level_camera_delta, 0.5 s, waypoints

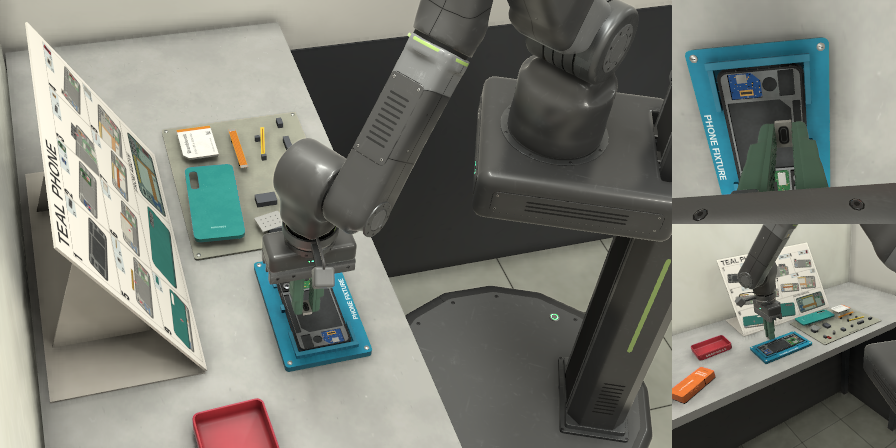R 21 1009 863, 0 100 0, -96 0 -28, 12. Camera 1060, 4 71 71, 100 -6 0

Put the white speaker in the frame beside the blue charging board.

R504520466499500500497
